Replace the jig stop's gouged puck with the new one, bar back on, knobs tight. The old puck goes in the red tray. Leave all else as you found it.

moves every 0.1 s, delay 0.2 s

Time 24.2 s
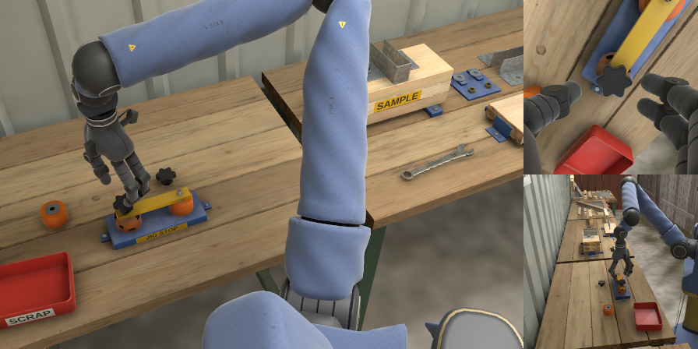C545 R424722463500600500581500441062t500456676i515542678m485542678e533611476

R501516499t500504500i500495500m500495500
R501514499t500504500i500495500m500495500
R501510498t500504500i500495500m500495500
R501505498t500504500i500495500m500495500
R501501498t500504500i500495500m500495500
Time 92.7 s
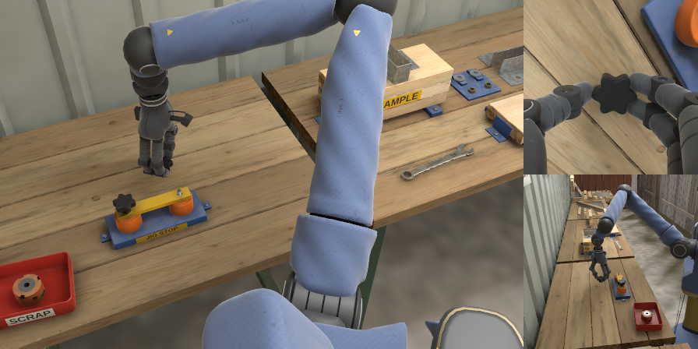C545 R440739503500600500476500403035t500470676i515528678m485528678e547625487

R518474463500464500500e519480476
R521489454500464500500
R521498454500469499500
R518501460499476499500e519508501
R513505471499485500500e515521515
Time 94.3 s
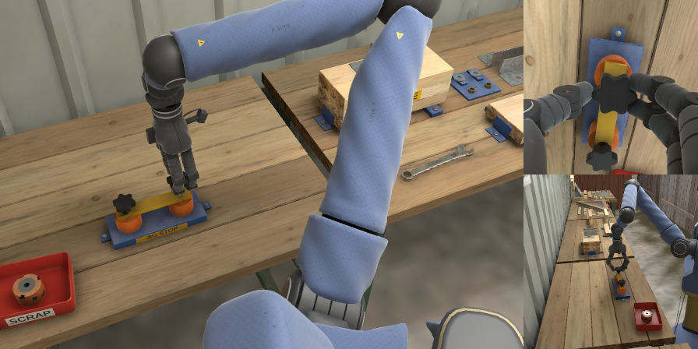C545 R453728476500600500549500413035t500470676i515528678m485528678e562619477

R501504499
R501504499
R501503498
R501502499
R501501499500509500500
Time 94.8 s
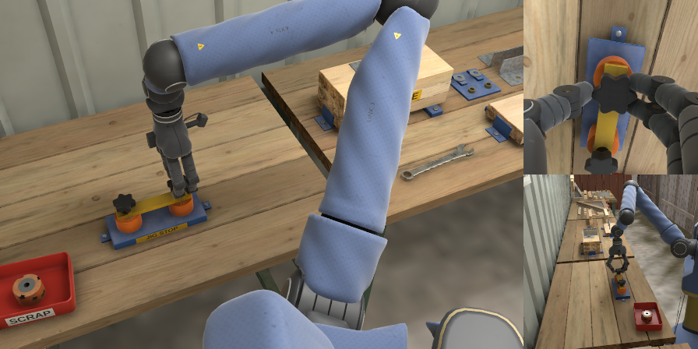C545 R453731476500600500549500413035t500470676i515528678m485528678e562620479

R501501499500525500500
R502501499500539500500
R502501499500547500500
R502501499500550500500
R502500498500551500500
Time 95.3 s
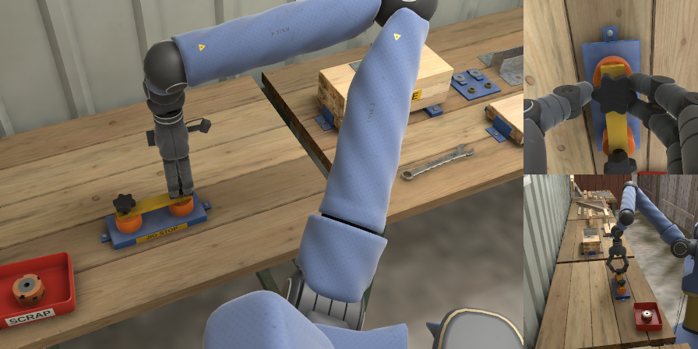C545 R454731476500600500520500402035t500470676i515528678m485528678e562622480

R502499498501547500500e501505503
R502497499500529499500e500496496
R501496499500511499500e500490492
R501496499e501493495
Re501498499
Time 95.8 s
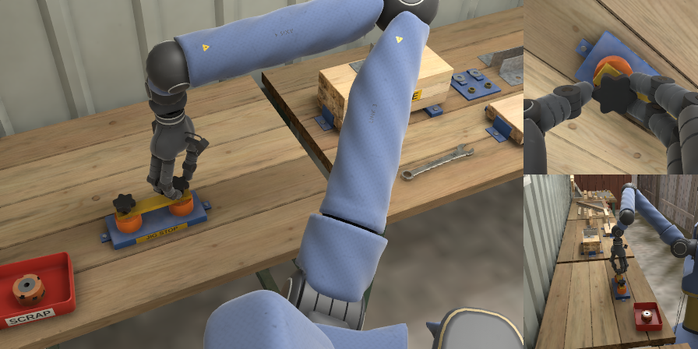C545 R454731476500600500446500416035t500470676i515528678m485528678e563625482

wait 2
R501498499t500510497i500492498m500491497
R501499499t500503499i500498499m500497499
R501499499t500499500i500501500m500501500
R501499497t500498500i500502500m500502500
R505499490t500497500i500503500m500503500
R508498483t500496500i500504500m500505500
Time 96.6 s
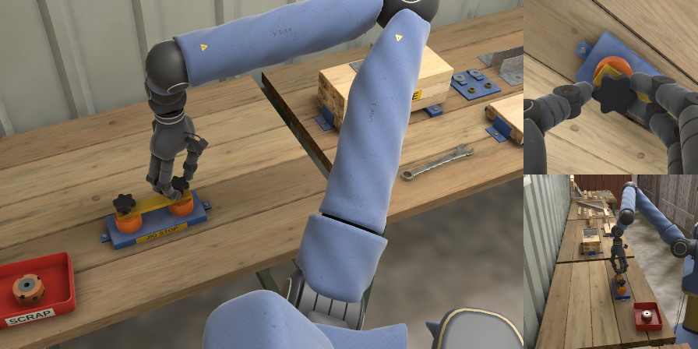C545 R454731476500600500444500417037t500469676i515529678m485529678e563623480

R503498482t500489500i500510500m500513500
R497498484500499500500t500492500
R498499480500494500500m500506500
R503499474500488500500t500499500
R501499472499484501500m500499500
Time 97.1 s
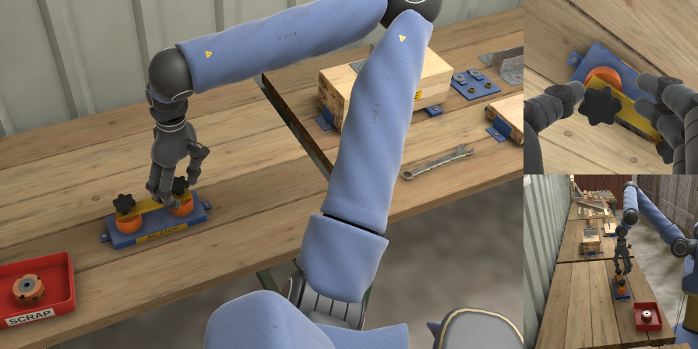C545 R455731469500600500445500417058t500458677i515538678m485540679e563622480

R493499476499483501500t500503500
R484499485499484500500
R477499494499484500500t500504500
R474499505499487500500t500501500
R476500514500492500500t500497500e481496502
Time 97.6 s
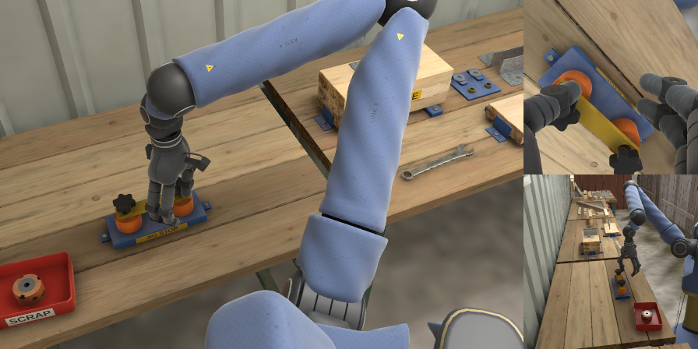C545 R454731458500600500467500406059t500459677i515540678m485541678e559620479

R485500521500495501500t500494501e490500503
R496499523500495501500t500493501e501504504
R508498522500495501500t500493501e512508504
R517499518500496500500e519509503
R526499511500497500500t500493500e527509500
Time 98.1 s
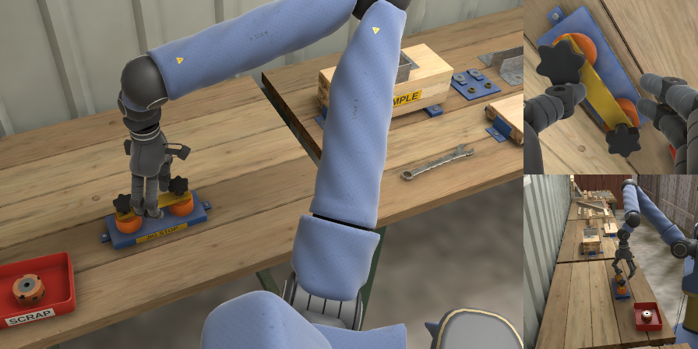C545 R444731465500600500481500402056t500462676i515540678m485541678e551617479

R532499503500497500500
R532499493501497500500
R527499485501497500500t500503500
R518499479500496499500t500505500
R509499477500496499500t500506500
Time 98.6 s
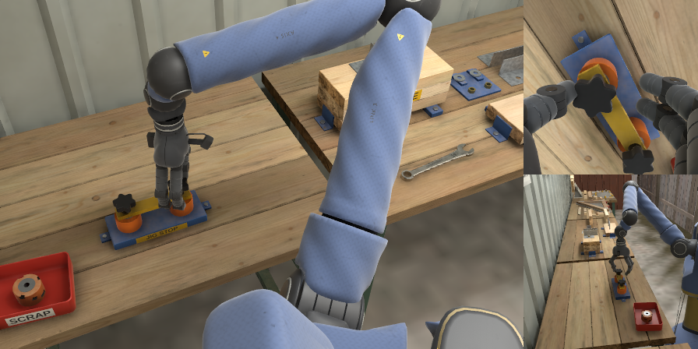C545 R456732470499600500489500401066t500452677i515540678m485541678e565621478

R497499477500496499500t500506500
R488499479500496500500t500506500
R478499485499496500500t500506499
R472499494499495500500
R472499505499495500500
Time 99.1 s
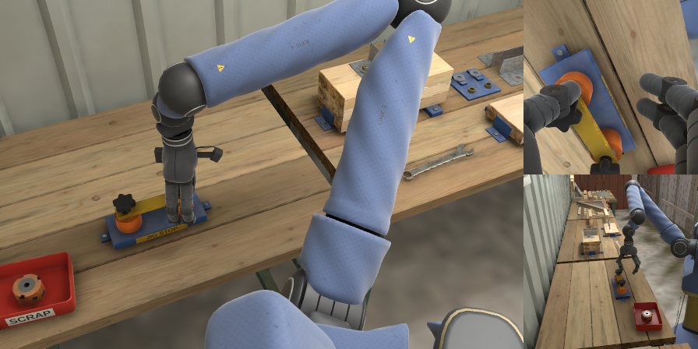C545 R460732460500600501495501400062t500456677i515540678m485541678e566620477

R476500513500495501500t500496501
R485500519500495501500t500494501
R496499522500495501500t500493502
R508498522500496501500t500493501
R518498520500496500500t500492501
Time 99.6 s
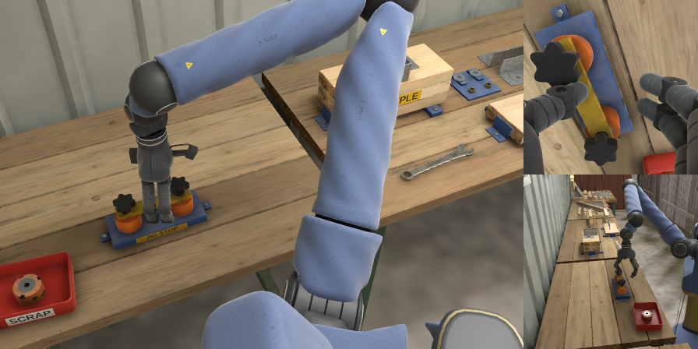C545 R447732462500600500503500400054t500463676i515540678m485541678e553617479

R528499514500497500500t500493501e526506497
R532499505500497500500e530506495
R531499495501497500500t500501500e529507494
R526499487501497499500t500504500
R518499481501496499500t500505499
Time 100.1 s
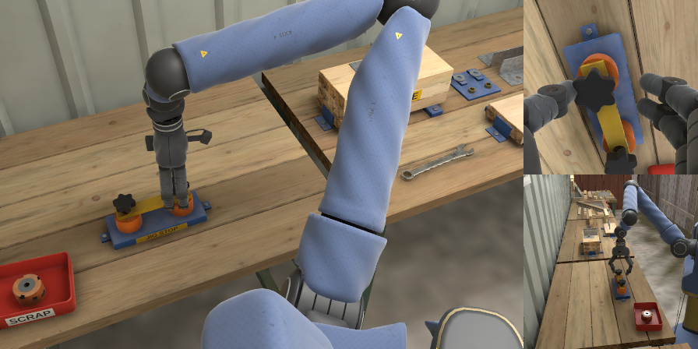C545 R455732471499600499512499401065t500452677i515540678m485541678e564620478

R509498477500496499500t500506499
R497499476500496500500t500506499
R487499478499496500500t500506499
R477499485499495500500t500505499
R472500492499495500500t500501500
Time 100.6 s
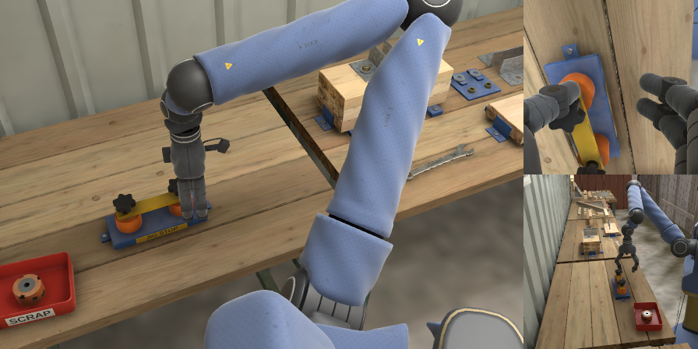C545 R463732462500600501518501402062t500456677i515540678m485541678e570621475

R472500502500495500500t500497501
R477500511499495500500t500495501
R486499519499496501500t500494501
R496499523500496501500t500493501
R508499523500496501500t500493501
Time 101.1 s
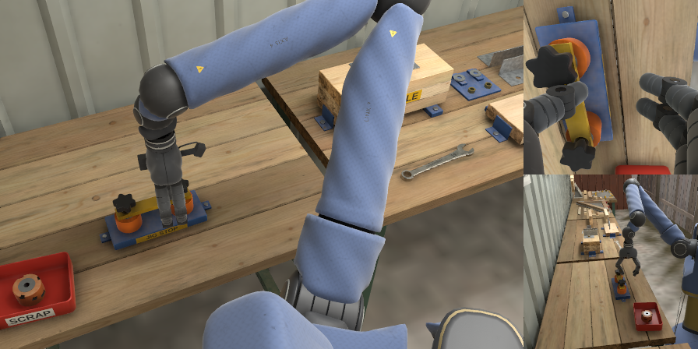C545 R451732459501600500526500403054t500463676i515540678m485541678e557617477

R519499522500496500500t500492501
R527499516500497500500t500495501
R531499508501497500500e529505493
R530499497501497500500t500503500
R526498489501497499500t500505500
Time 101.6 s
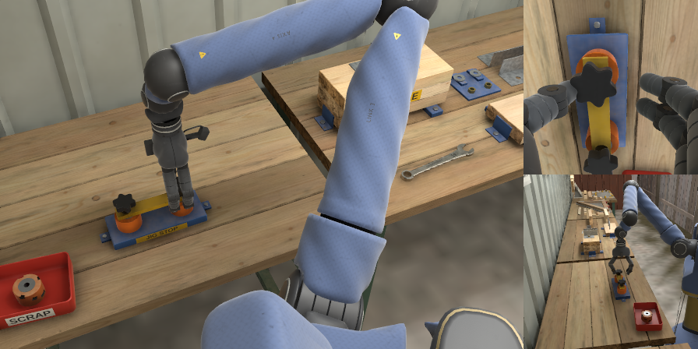C545 R455732471500600499534499406065t500452677i515540678m485541678e564621478

R517499482501496499500t500506499
R508499478500496499500t500507499
R496499476500496500500t500507499
R486499477499495500500t500506499
R477499482499495500500t500503500
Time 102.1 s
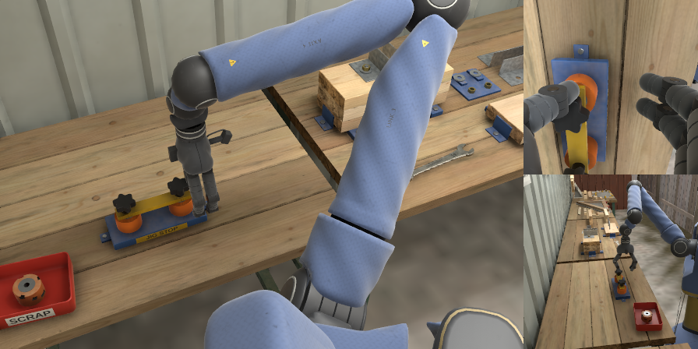C545 R466732467500600501539501408064t500454677i515540678m485541678e574621474

R472499490499495500500t500499500
R473500501500495500500t500496501
R478500510500494500500t500494501
R487499518499494500500t500494501
R497499523499494501500t500493501
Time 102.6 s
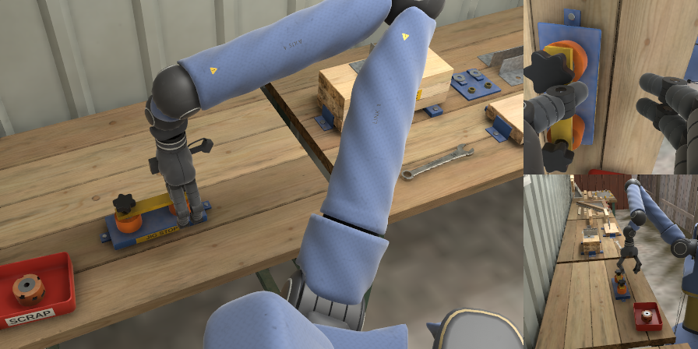C545 R456732459500600501546500411054t500464676i515540678m485541678e562618476

R509499525500495501500t500493501
R517499524501496500500t500494501
R515499514501498500500
hold
Rt500503500
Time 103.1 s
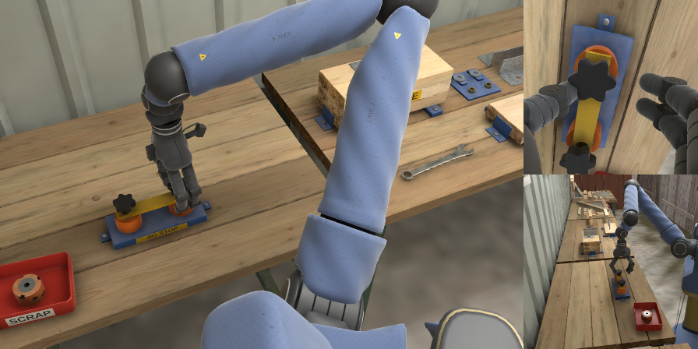C545 R454733470500600500556500417064t500453677i515540678m485541678e563619477

Rt500504499
R501498499t500500499i500496500m500495500
R500498501500500500500i500488500m500487500
R498498503i500488500
R497499505i500488500m500487500e496499501
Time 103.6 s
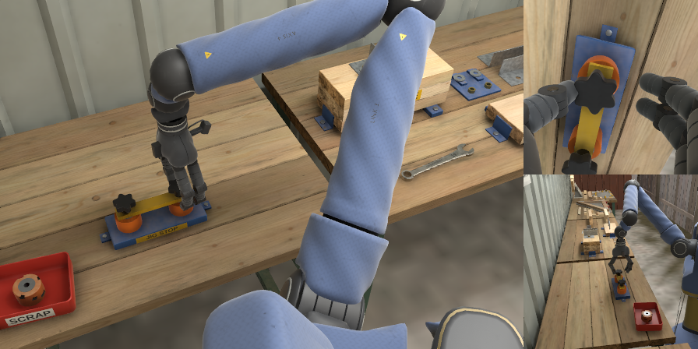C545 R456733472500600500556500417064t500453677i515540678m485540679e564620477

R497499505t500505500i500499499m500498499
R498499503t500513499i500496498m500495498
Rt500507500i500496500m500497500
R500498499t500511500i500497501m500501500
R500498499500503500500t500511500i500502501
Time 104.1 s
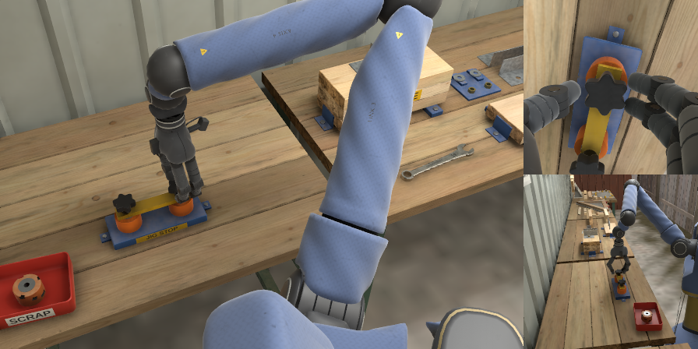C545 R455733474500600500556500417046t500458676i515527677m485527678e563619477

R499499499500520500500t500511500i500503500m500501500
R499499499500539500500t500504498i500494498m500493498
R500499498500548500500t500510496i500485496m500486496
R500499498500550500500t500517494i500479494m500480494
R499499499500550500500i500482494m500482494
